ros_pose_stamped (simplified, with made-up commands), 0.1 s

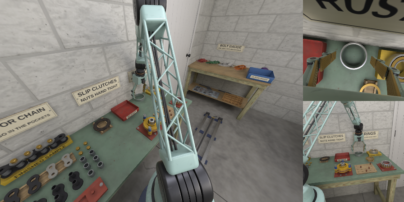R 731 -466 62, 16 0 -99, 0 -100 0, 142. Base. Camera 36 144 670, 51 -60 -61, -76 -65 0
pose: {position: {x: 0.7307, y: -0.4660, z: 0.0616}, orientation: {x: 0.997, y: 0.000, z: 0.081, w: 0.001}}
gripper: {position: 0.1424}
base: {forward: 0.0000, left: 0.0000, turn_left: 0.000}

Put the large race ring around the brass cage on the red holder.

pose: {position: {x: 0.7304, y: -0.4665, z: 0.0597}, orientation: {x: 0.996, y: 0.001, z: 0.087, w: -0.001}}
base: {forward: 0.0000, left: -0.0001, turn_left: 0.000}
